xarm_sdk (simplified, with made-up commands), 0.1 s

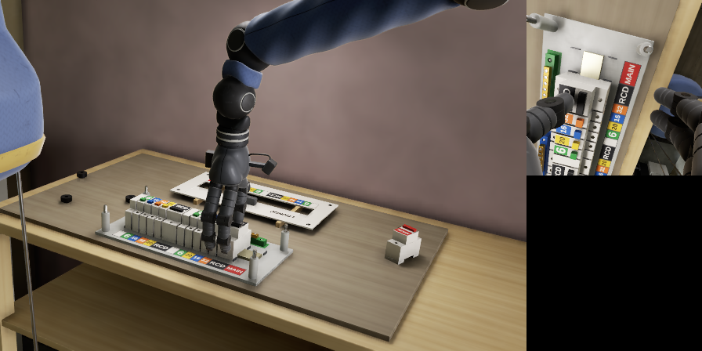R 472 -343 98, 7 1 -100, -99 -9 -7, 95, tips 0 -60 176, 15 57 178, -15 57 179. Base. Camera -533 -772 598, 89 32 -33, 37 -93 8
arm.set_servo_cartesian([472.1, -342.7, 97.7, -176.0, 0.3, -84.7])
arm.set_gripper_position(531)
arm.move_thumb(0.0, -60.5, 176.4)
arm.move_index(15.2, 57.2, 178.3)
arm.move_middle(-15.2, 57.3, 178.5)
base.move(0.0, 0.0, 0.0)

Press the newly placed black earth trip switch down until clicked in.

arm.set_servo_cartesian([468.0, -344.6, 80.9, -180.4, 0.1, -84.8])
arm.set_gripper_position(449)
arm.move_thumb(0.0, -53.6, 177.6)
arm.move_index(15.2, 56.9, 178.3)
arm.move_middle(-15.2, 57.7, 178.9)
base.move(0.1, 0.0, 0.0)
